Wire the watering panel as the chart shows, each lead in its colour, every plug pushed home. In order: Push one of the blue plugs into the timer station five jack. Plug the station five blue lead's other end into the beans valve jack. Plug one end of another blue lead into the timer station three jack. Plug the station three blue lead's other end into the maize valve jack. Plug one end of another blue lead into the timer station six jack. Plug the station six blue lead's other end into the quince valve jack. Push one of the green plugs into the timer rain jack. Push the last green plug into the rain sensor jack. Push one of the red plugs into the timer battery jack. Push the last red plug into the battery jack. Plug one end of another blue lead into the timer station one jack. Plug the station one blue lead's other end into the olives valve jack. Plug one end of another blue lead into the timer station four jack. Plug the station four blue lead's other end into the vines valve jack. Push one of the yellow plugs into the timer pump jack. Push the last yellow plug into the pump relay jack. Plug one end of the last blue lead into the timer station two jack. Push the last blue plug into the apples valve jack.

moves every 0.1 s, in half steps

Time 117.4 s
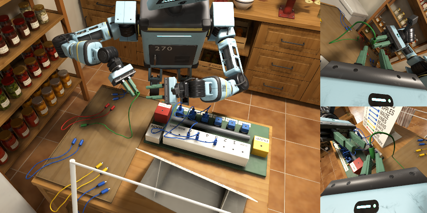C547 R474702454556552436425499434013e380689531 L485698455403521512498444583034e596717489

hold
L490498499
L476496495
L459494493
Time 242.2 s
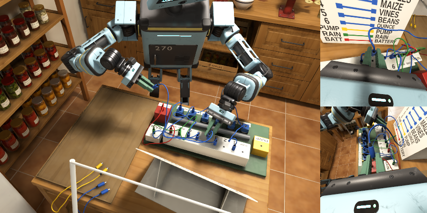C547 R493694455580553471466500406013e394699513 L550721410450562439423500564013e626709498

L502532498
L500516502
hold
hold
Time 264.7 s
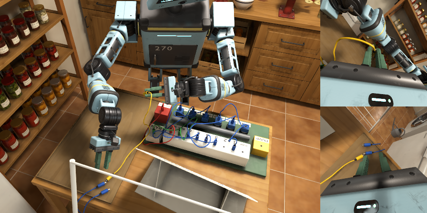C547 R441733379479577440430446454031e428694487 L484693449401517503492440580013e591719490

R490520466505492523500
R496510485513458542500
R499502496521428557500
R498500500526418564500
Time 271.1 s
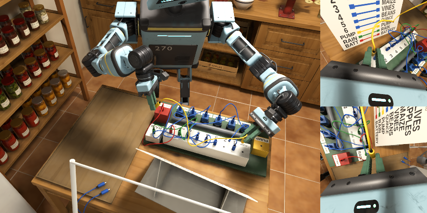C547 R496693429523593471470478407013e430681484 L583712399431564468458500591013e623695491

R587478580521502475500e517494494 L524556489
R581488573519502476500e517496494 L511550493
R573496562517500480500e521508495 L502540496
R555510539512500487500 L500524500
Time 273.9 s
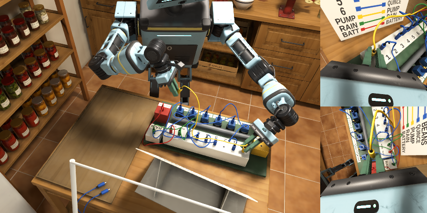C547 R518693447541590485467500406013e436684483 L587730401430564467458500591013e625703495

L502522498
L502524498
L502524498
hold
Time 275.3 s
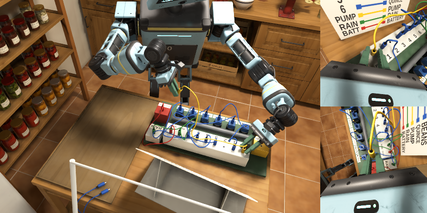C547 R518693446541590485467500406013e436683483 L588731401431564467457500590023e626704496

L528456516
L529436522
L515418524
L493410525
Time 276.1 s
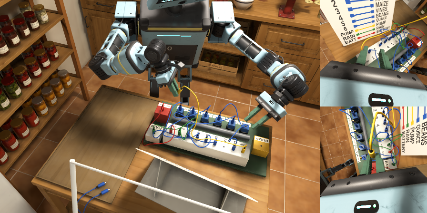C547 R518693446541590485467500406013e436683483 L586698411430564467457500590034e635694499

L435456550505496511500
L422474559506494515500
L415486564508494517500
L413488566510494519500e506532515
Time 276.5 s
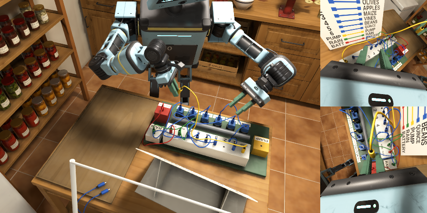C547 R518693446541590485467500406013e436684483 L570691423426558466453492588034e638697503

L411490565510494519500
L411490565508494517500
L413488566508494517500
L413490566508492519500
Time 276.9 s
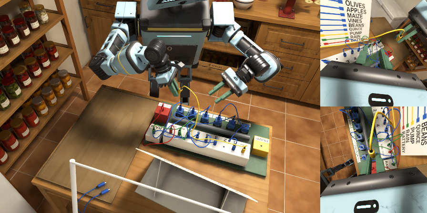C547 R518693446541590485467500406013e436684483 L553688436421551466451481585034e638702504

L413490564508492519500
L418492560508494517500
L433492548506496513500
L456494533505496509500
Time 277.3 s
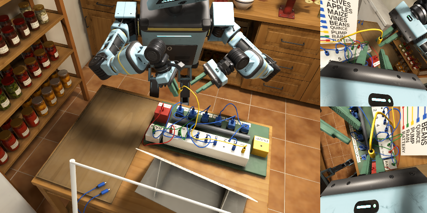C547 R518693446541590485467500406013e436684483 L535686449417542464450470581034e635706503

L478498517503498504500
L493500505
hold
hold
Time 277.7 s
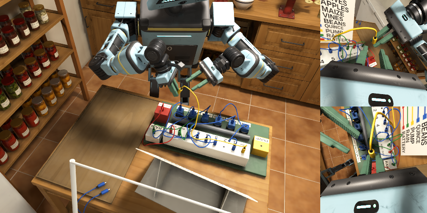C547 R518693446541590485467500406013e436684483 L531686452416541464450467580034e634706502

L491496493
L482494486
L469492476502502500500
L461490471504502501500
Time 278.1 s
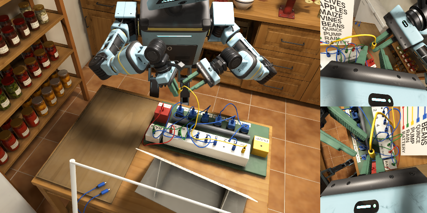C547 R518693446541590485467500406013e436684483 L526684448416541465451466580034e629705499

L463496475
L472502482
L485506492
L494504497
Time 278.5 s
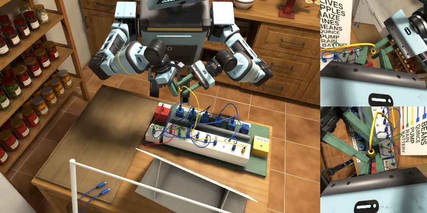C547 R518693446541590485467500406013e436684483 L521684445415541466451466580033e624705494

hold
hold
L498502500500500498466
hold
hold
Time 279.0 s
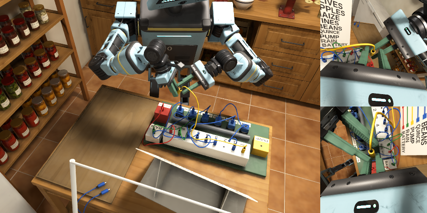C547 R518693446541590485467500406013e436684483 L521685445416542466451466580020e623705494

hold
hold
hold
R500500500500500500515
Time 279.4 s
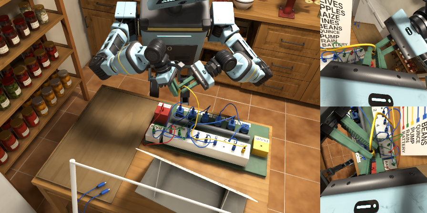C547 R518693446541590485467500406015e436684483 L521685445416542466451466580013e623705494

hold
hold
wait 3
B501501505
B504503518
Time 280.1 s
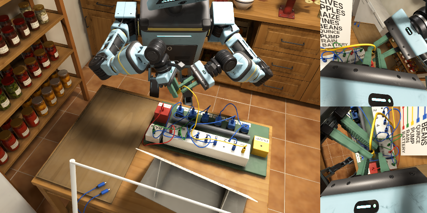C547 R519693446541590485467500406028e437684482 L521685445416542466451466580013e624705495

B508507535
B511510551
B513512560
B513512562
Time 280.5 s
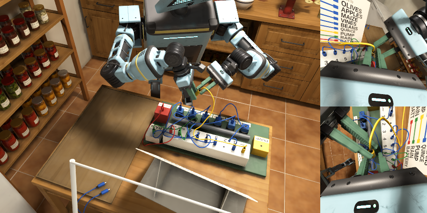C547 R541693443543590491480500402028e455684467 L544685442422542454440466572013e638705505

B512511557
B510509545
B506506528
B502502511
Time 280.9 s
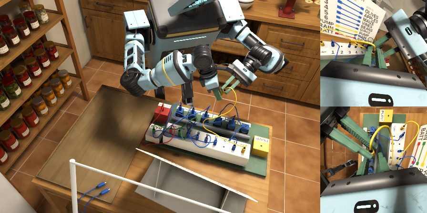C547 R564693443543590497494500400028e475684455 L566685442428542444431466563013e651705518

hold
hold
hold
hold
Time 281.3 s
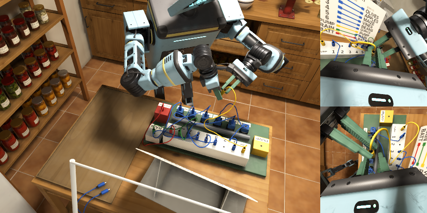C547 R563693443544590497494500400028e475684455 L566685443429542444430466563013e651705518

hold
hold
hold
hold
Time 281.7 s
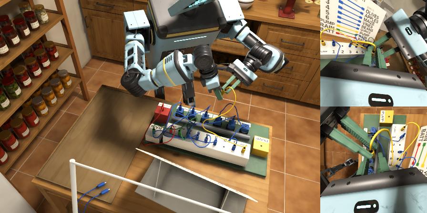C547 R564693443543590497494500400028e475684455 L566685443429542444430466563013e651705518

hold
hold
hold
hold
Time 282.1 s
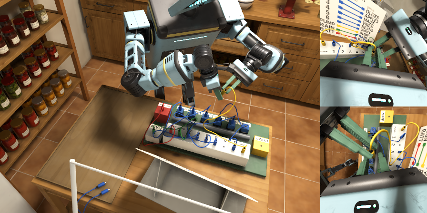C547 R564693443543590497494500400028e475684455 L566685443429542444430466563013e651705518

R490490501500500500503 L506492503
R478480499500502500500 L514484502
R458476495504510502500 L527484495499506496500
R441480486505518505500 L538492487497512490500
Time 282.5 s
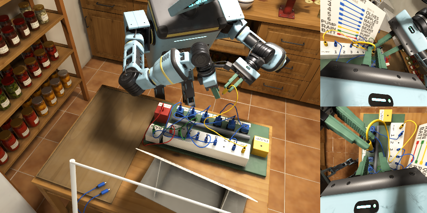C547 R559690443543590497491501400031e472682455 L569682443428542445431467564013e652703519

R432492477507526507500 L548510470494518483500
R429504475511530509500e441478505 L554528455493522479500
R427510471513534510500e439478506 L559538449491526477500
R427508471511536509500e449488508 L559538449491526477500
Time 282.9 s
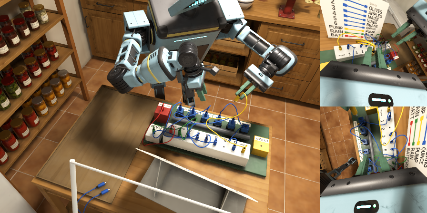C547 R544689437536593494469506405031e460678456 L581687434427550454438480576013e651700517

R427512473511534509500e444486511 L559540447491526475500
R427512473509534509500e440480514 L559540447489526474500
R423516472507536509500 L559546447491524477500
R425516472507536507500 L557552449492520481500
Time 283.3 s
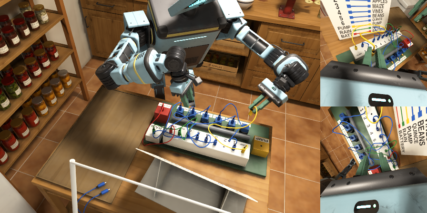C547 R528692431529595492445509417031e448676458 L594696423429561464452495588013e646696511

R425516472507536507500 L557564451496512487500
R425516472507536509500 L554574455
R425518472505536509500 L552578456498500498500
R427520471505536507500 L545578461
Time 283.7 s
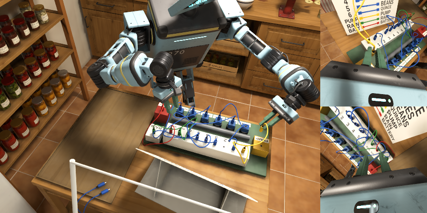C547 R511696425521597490424509435031e438677462 L606711413431564467457500590013e640694505

R427522471503538506500 L532576474
R429522471503538508500 L518568484
R431522471503536508500 L509550493
R431522471501536506500 L502530498
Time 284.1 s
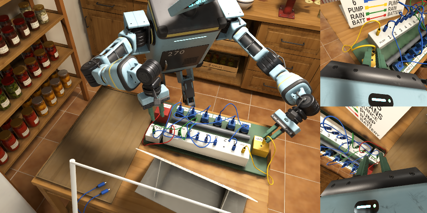C547 R496701419512599488409506459031e431678465 L611725409431564467457500590013e635696503

R433524469499536506500 L500514500
R438526468499536506500 L500504500
R440528466499538506500
R440528466499538506500
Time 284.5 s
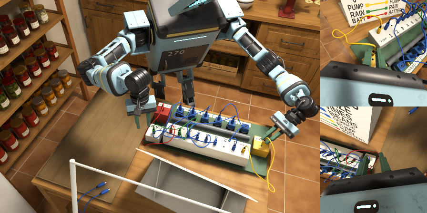C547 R482706412504599485401502486031e426680468 L611727409431565467457500590013e635697503

R442528466499536506500
R444528467497536506500
R448530465495536505500
R452534462495538505500
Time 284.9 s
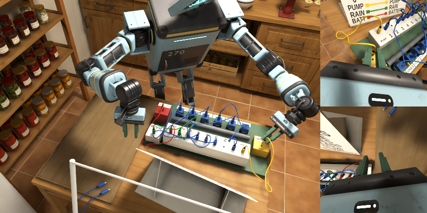C547 R470712405496599484401498514031e424681470 L611727409431565467457500590013e635697503

R457534460493538505500
R457534460493536505500
R459534460494536503500
R459536460494536503500
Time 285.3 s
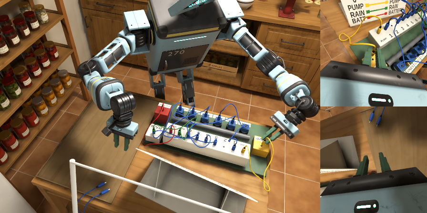C547 R460720396488598482409496541031e426684469 L611727409431565467457500590013e635697503

R463538459491536505500
R465540457489536505500
R469540458489536505500e519506490
R471540458489534505500
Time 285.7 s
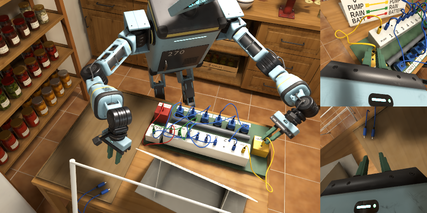C547 R452729387479596480424497564031e430686467 L611727409431565467457500590013e635697503

R473534462490532503500
R478530469492526503500
R486518480494516501500
R493508491
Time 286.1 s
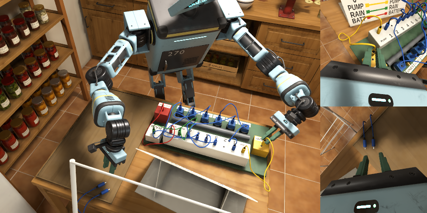C547 R448735380474594479437500578031e435688464 L611727409431565467457500590013e635697503

R498502498500502500500
hold
hold
hold
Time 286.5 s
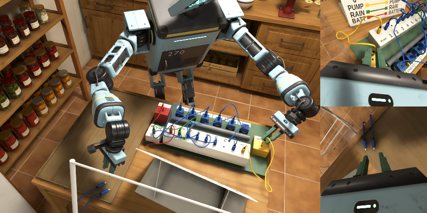C547 R447735380473594479438500578031e436688464 L611727409431564467457500590013e635697503

hold
hold
hold
R495514495500504500497 L503504504
R485530490500510500500 L505510509
